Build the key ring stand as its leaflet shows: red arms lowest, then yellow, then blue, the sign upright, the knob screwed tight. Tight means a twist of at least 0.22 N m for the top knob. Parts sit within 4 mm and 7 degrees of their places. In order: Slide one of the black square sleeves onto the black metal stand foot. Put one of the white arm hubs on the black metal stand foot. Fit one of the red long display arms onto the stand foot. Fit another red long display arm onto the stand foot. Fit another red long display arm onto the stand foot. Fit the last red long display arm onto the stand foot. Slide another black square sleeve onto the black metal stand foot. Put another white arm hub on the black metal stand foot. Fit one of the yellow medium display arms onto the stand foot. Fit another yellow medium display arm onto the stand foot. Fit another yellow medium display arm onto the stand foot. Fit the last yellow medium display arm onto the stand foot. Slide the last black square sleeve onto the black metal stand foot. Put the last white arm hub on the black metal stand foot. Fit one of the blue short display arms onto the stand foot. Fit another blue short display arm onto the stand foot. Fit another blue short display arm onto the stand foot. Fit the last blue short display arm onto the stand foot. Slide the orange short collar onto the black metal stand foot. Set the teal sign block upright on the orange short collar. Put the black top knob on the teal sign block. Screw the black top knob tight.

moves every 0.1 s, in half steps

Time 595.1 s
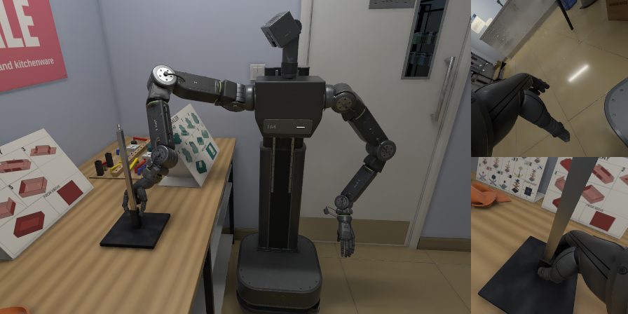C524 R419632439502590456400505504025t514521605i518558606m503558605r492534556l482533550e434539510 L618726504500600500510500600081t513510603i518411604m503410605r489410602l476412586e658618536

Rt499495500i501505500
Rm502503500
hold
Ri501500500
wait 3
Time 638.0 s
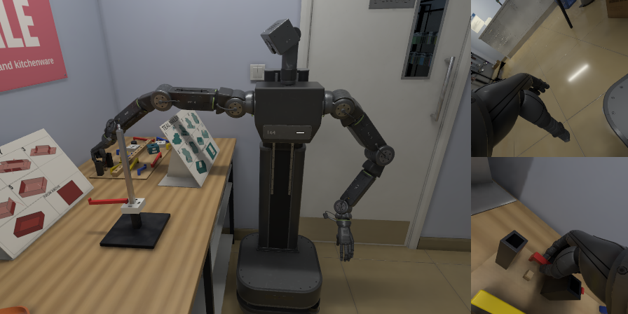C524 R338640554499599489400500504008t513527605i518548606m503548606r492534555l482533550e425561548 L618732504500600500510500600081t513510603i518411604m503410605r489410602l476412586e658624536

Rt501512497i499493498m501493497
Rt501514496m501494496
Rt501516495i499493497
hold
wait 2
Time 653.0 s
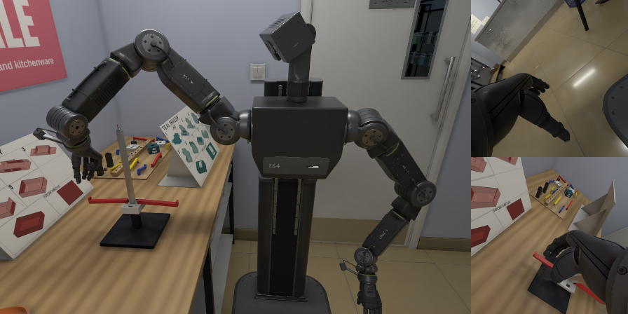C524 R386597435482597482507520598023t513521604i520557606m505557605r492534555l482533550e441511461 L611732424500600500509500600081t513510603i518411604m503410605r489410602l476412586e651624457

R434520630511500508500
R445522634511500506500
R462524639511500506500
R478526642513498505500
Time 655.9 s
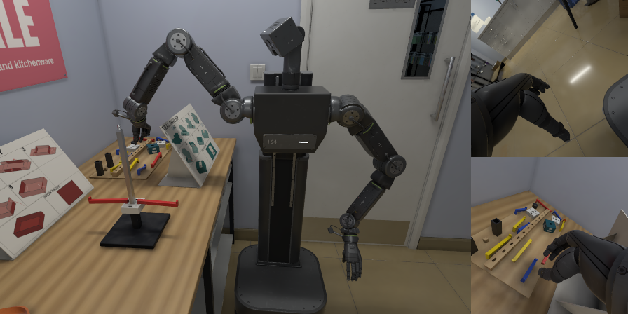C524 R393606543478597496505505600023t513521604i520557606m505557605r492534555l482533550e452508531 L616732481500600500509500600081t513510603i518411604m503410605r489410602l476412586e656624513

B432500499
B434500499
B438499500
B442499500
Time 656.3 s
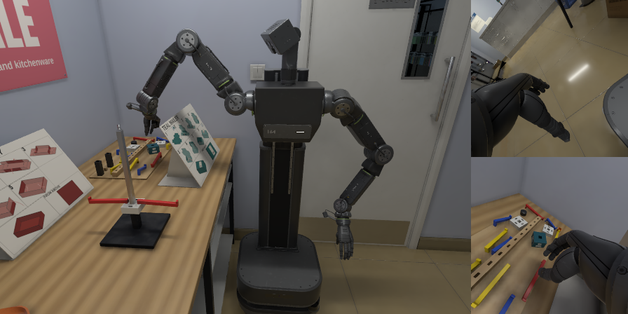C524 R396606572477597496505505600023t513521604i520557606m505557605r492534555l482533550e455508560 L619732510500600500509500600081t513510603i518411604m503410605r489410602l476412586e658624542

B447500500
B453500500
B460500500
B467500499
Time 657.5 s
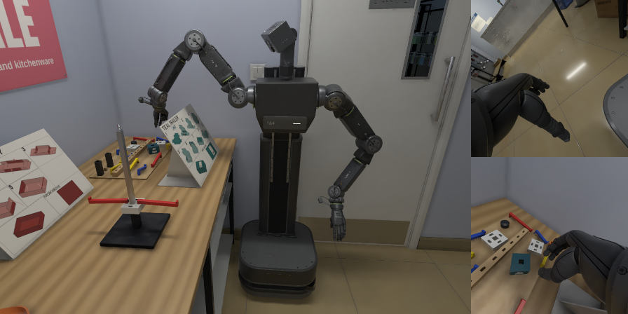C524 R398606601478597497505505600023t513521604i520557606m505557605r492534555l482533550e457508588 L622732538500600500510500600081t513510603i518411604m503410605r489410602l476412586e661624570

R489504514500500502500
R476510528501500504500
R458520549501500506500
R443528564502502511500
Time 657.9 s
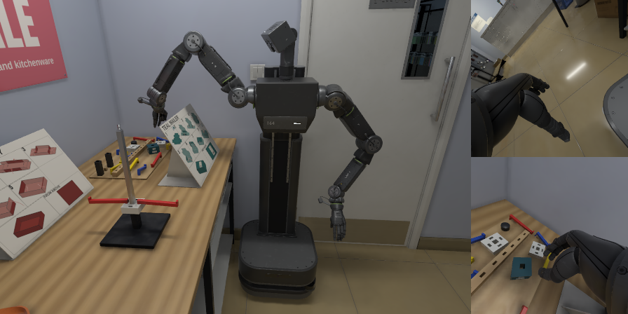C524 R395608605476597497505505600023t513521604i520557606m505557605r492534555l482533550e456510589 L622732538500600500510500600081t513510603i518411604m503410605r489410602l476412586e661624570

R430534580503502515500
R422538589504502519500
R417538594504502521500
R416540598506502522500
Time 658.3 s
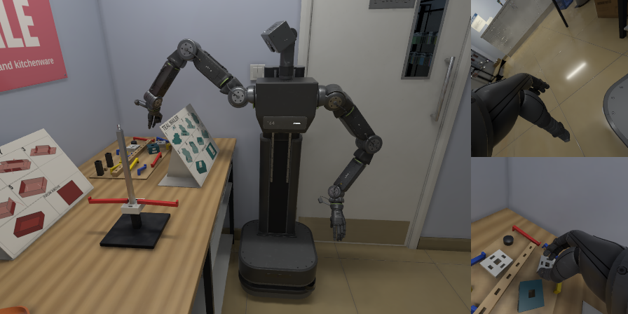C524 R383614618468595498506504600023t513521604i520557606m505557605r492534555l482533550e448518592 L622732538500600500510500600081t513510603i518411604m503410605r489410602l476412586e661624570

R414540600506502522500
R416540600506502522500
R417538594506502522500
R422534589504502519500
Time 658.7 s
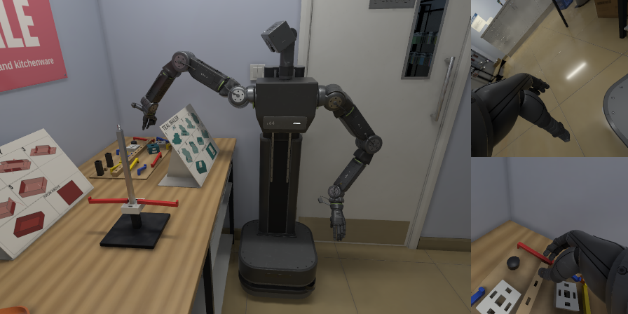C524 R369620634458591501507502600023t513521604i520557606m505557605r492534555l482533550e441531596 L622732538500600500510500600081t513510603i518411604m503410605r489410602l476412586e661624570

R430530578505502517500
R441526566503502515500
R454520550504500511500
R465512536502500509500
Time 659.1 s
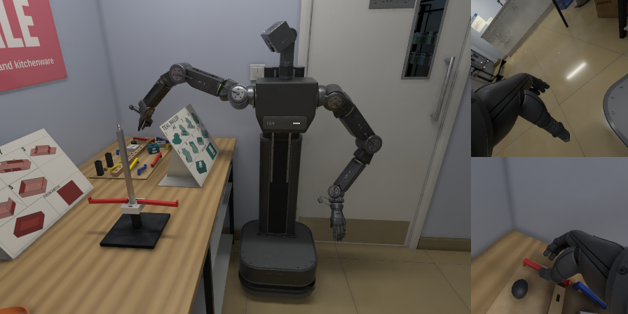C524 R359625646452588503508501600023t513521604i520557606m505557605r492534555l482533550e436543600 L621732538500600500510500600081t513510603i518411604m503410605r489410602l476412586e661624570

R479506523
hold
hold
hold
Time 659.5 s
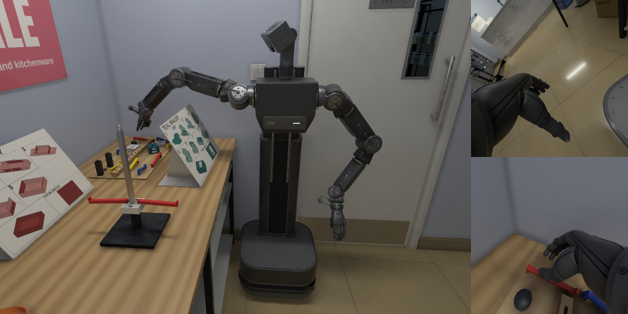C524 R356626649450587503508501600023t513521604i520557606m505557605r492534555l482533550e435547601 L622732538500600500510500600081t513510603i518411604m503410605r489410602l476412586e661624570

hold
hold
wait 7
R494516501
R485534501
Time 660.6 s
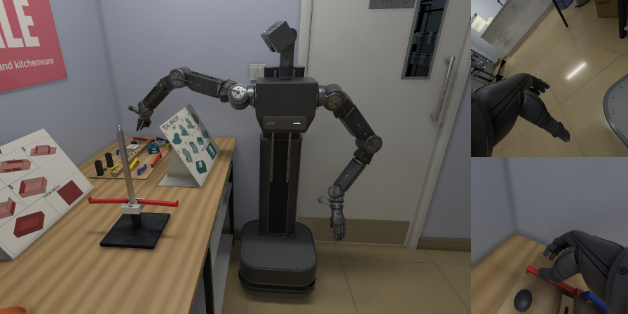C524 R356626649450586504508500600023t513521604i520557606m505557605r492534555l482533550e435548601 L622732538500600500510500600081t513510603i518411604m503410605r489410602l476412586e661624570

R482554501
R482562499
R487558495e496564511
R493548495e509556540
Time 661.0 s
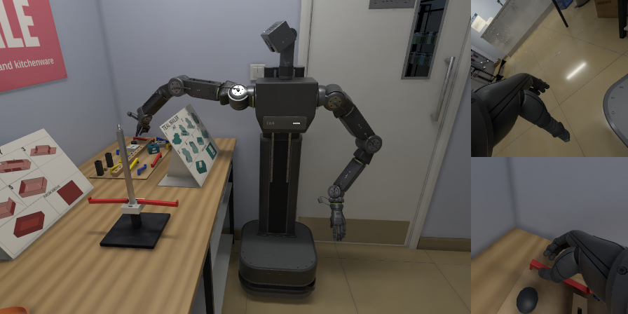C524 R353636649450587503508501600023t513521604i520557606m505557605r492534555l482533550e433558601 L621732538500600500510500600081t513510603i518411604m503410605r489410602l476412586e661624570

R498530498e512540545
Re508526532
R504506501502502500500
R502502498
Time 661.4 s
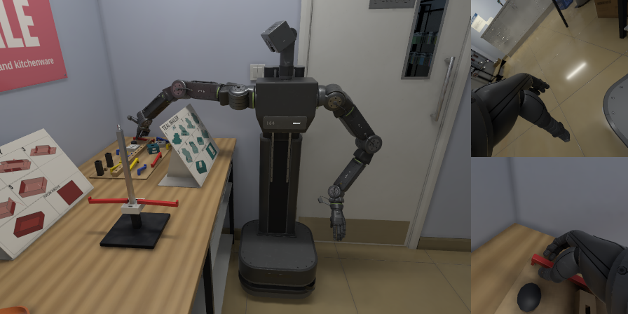C524 R353640649450586504508500600023t513521604i520557606m505557605r492534555l482533550e435563607 L622732538500600500510500600081t513510603i518411604m503410605r489410602l476412586e661624570

hold
hold
Rt500506500i498495500m499494500
Rt500508500i498492500m498491500
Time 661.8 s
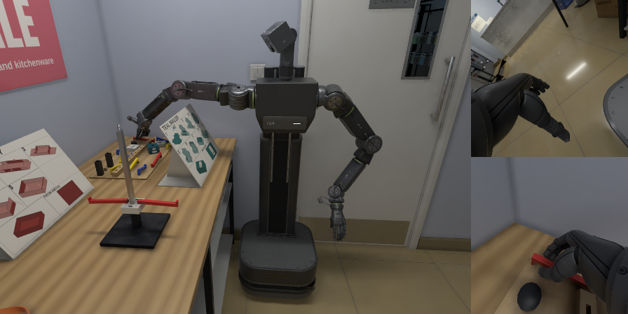C524 R353640649450586504508500600018t513524604i519555606m504555606r492534555l482533550e435564607 L622732538500600500510500600081t513510603i518411604m503410605r489410602l476412586e661624570

Ri498492499
hold
Rt500503500i500497499m500496499
Rt500505500i500496500m501495499
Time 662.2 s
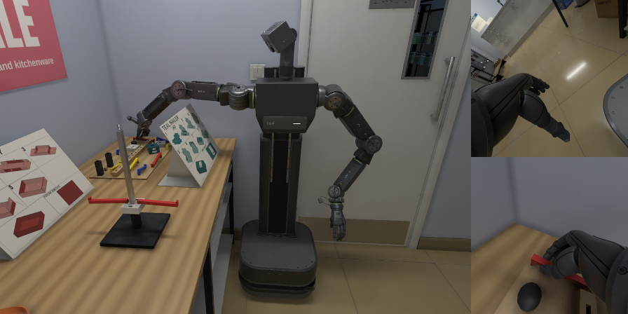C524 R353640649450586504508500600009t513527605i518549605m503549606r492534555l482533550e435564607 L622732538500600500510500600081t513510603i518411604m503410605r489410602l476412586e661624570

Rt501508499i500494500m501494498
Rt501510498i500493499m501493497
Rt501511497m501493496
Rt501513495m501493495
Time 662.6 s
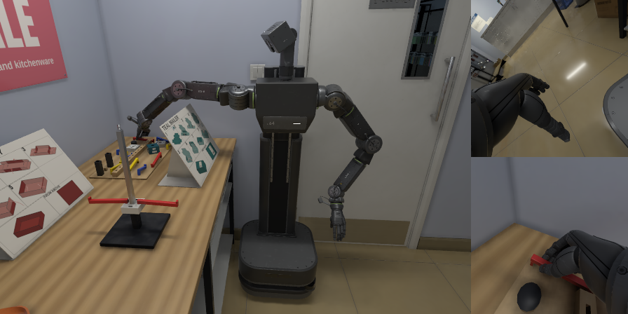C524 R353640649450586504508500600007t513527606i518548606m504548605r492534555l482533550e435564607 L622732538500600500510500600081t513510603i518411604m503410605r489410602l476412586e661624570

hold
hold
hold
hold
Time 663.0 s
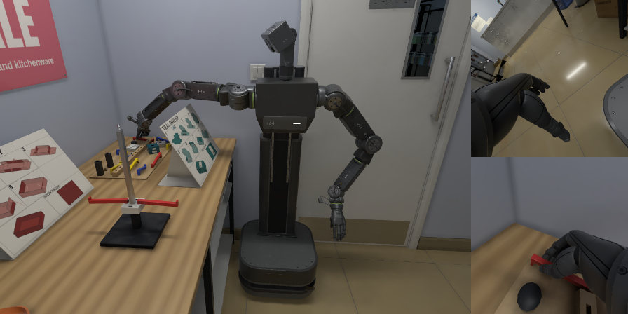C524 R353640649450586504508500600007t514528605i518548606m505548604r492534555l482533550e435564607 L621732538500600500510500600081t513510603i518411604m503410605r489410602l476412586e661624570

R502478500
R502458498
R503438494500496498500
R505428485503492496500
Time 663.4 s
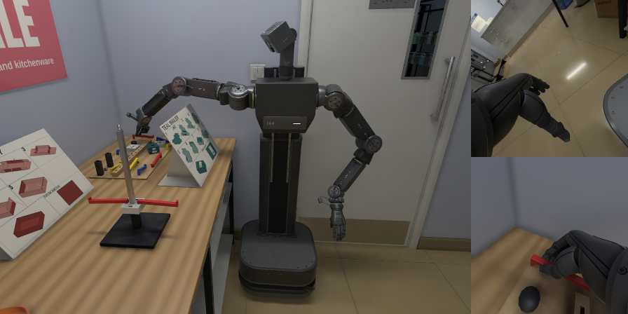C524 R353634649451587504508500600007t514528605i518548606m505547604r492534555l482533550e435559607 L622732538500600500510500600081t513510603i518411604m503410605r489410602l476412586e661624570

R509424463505486495500
R514426438505480493500
R517428410506474491500
R524432386506472491500
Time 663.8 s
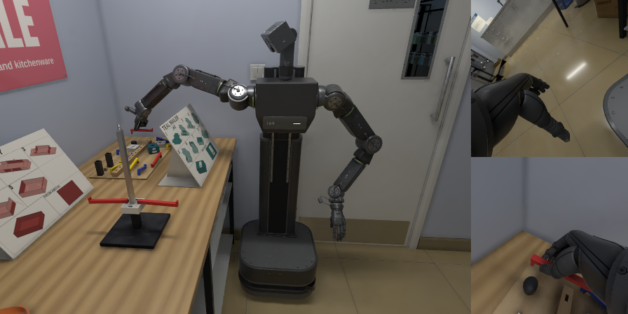C524 R355623639454589502497496600007t514528605i518548606m505547604r492534555l482533550e438546607 L622732538500600500510500600081t513510603i518411604m503410605r489410602l476412586e661624570

R528440373503470493500
R532446366503470493500
R532452364502470492500
R535456362502470492500
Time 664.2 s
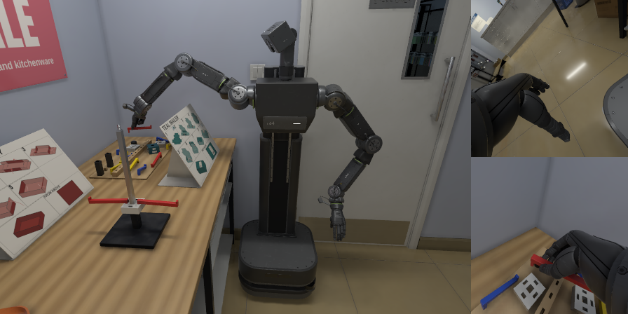C524 R359614618458591497482494598007t514528605i518548606m505547604r492534555l482533550e442534604 L622732538500600500510500600081t513510603i518411604m503410605r489410602l476412586e661624570

R536460362501470494500
R537464360501470494500
R539466361499472494500
R538466363499472494500
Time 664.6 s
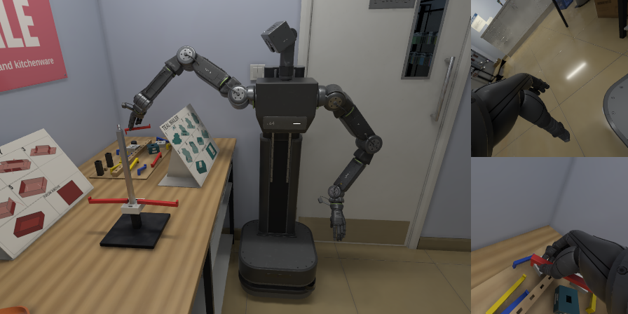C524 R364609596462592492466494594007t514528605i518548606m505547604r492534555l482533550e445526601 L622732538500600500510500600081t513510603i518411604m503410605r489410602l476412586e661624570

R540468363499472494500
R540468363499472494500
R542470364499472494500
R542470364499472496500
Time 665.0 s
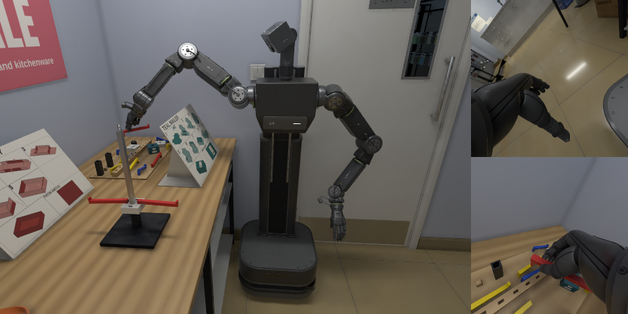C524 R370604574466593487452495588007t514528605i518548606m505547604r492534555l482533550e446523597 L622732538500600500510500600081t513510603i518411604m503410605r489410602l476412586e661624570

R542472364499472496500
R544472364499470496500
R546474364499470496500
R546474364497472495500
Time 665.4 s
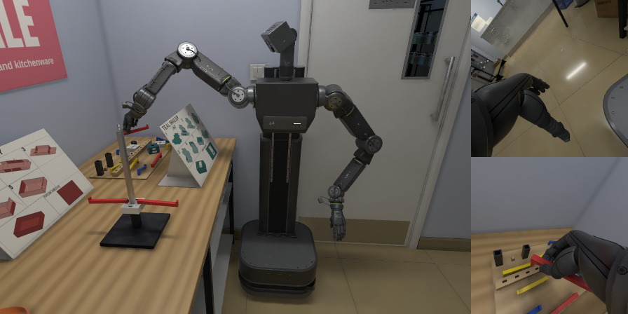C524 R377600552471594482439496579007t514528605i518548606m505547604r492534555l482533550e445522593 L622732538500600500510500600081t513510603i518411604m503410605r489410602l476412586e661624570

R546474364497472495500e485506461
R548474365497472495500e484508456
R550476365499470496500e490498443
R550478365497470495500e494494434
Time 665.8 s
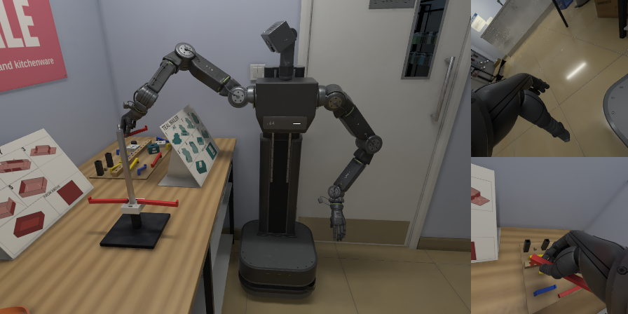C524 R384596530476594477427498569007t514528605i518548606m505547604r492534555l482533550e443523586 L622732538500600500510500600081t513510603i518411604m503410605r489410602l476412586e661624570

R552480365496470497500e495498432
R552482365496470497500e492506435
R554484368496468497500e497504430
R556488368496468497500e502504425
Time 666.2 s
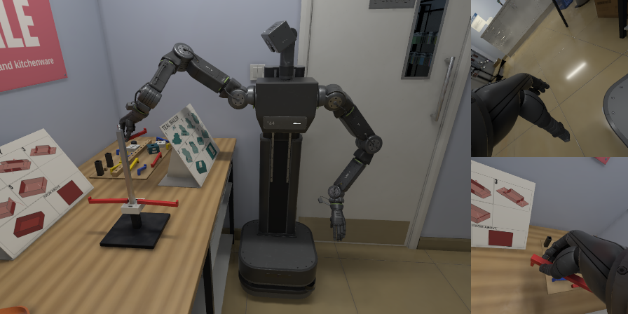C524 R392593508481595473417499556007t514528605i518548606m505547604r492534555l482533550e442523574 L622732538500600500510500600081t513510603i518411604m503410605r489410602l476412586e661624570

R558492367496468497500e505504422
R560496367496468497500e507508420
R562502369494466499500e509510418
R563510372494466499500e514512417
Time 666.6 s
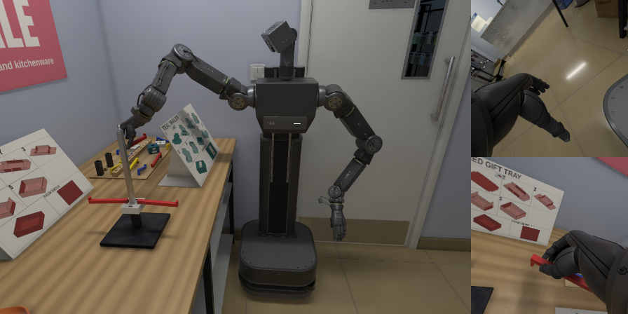C524 R401593487487594470409500540007t514528605i518548606m505547604r492534555l482533550e443524561 L622732538500600500510500600081t513510603i518411604m503410605r489410602l476412586e661624570

R563520374494464499500e518514414
R564530376494464501500
R563542384494466501500
R561552394494468501500e510542425
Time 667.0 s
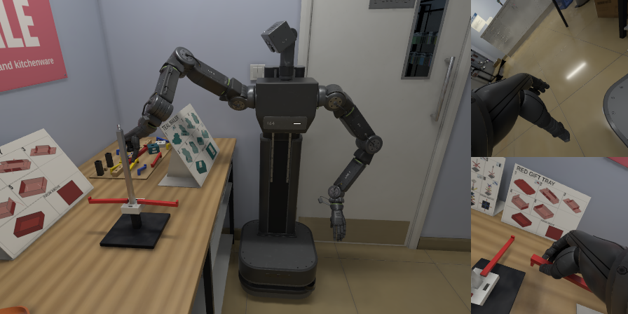C524 R411598467493594466403501523007t514528605i518548606m505547604r492534555l482533550e446526547 L622732538500600500510500600081t513510603i518411604m503410605r489410602l476412586e661624570

R552556410496472501500e506546436
R543556427496476501500
R533550445495480503500
R524540460496484501500
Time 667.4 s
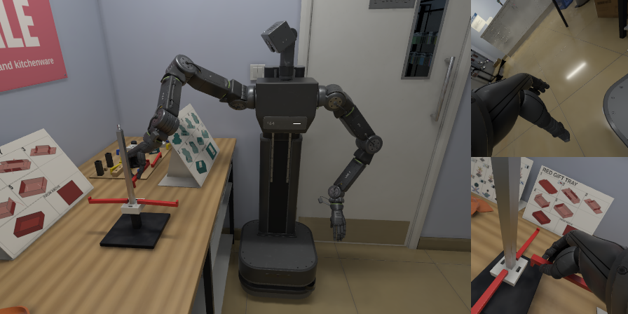C524 R418607454496593464400500510007t514528605i518548606m505547604r492534555l482533550e447533537 L622732538500600500510500600081t513510603i518411604m503410605r489410602l476412586e661624570

R515524476
hold
hold
hold
hold
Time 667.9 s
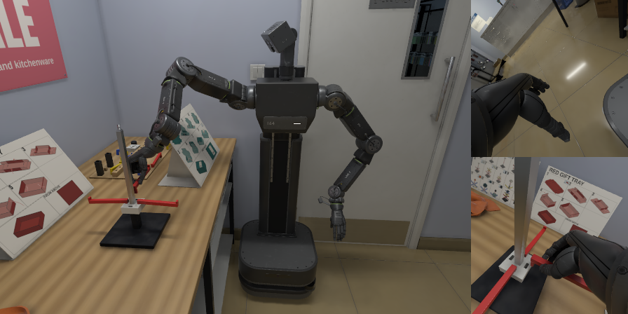C524 R419610452498593463400500507007t514528605i518548606m505547604r492534555l482533550e448535534 L622732538500600500510500600081t513510603i518411604m503410605r489410602l476412586e661624570

hold
hold
R499498504
hold
hold
R500498502
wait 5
R503504496496500501500
R505512493493500503500
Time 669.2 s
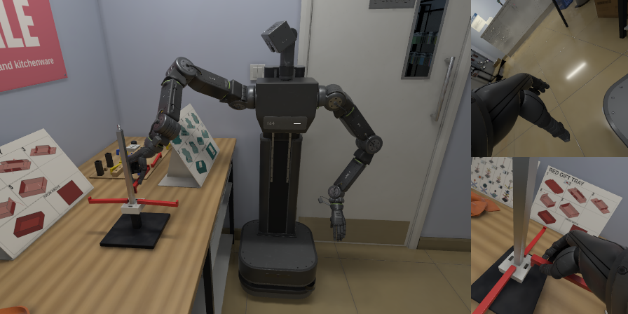C524 R419610452497593463400500507007t514528605i518548606m505547604r492534555l482533550e448535534 L622732538500600500510500600081t513510603i518411604m503410605r489410602l476412586e661624570

R506518489491498504500
R506522489489498504500e496518491
R505526493e491524494
R503524496e489526496
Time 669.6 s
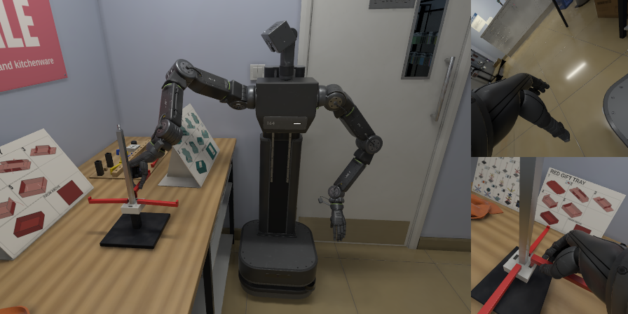C524 R419613450496591458400498506007t514528605i518548606m505547604r492534555l482533550e448537533 L622732538500600500510500600081t513510603i518411604m503410605r489410602l476412586e661624570

R502518500
hold
hold
hold
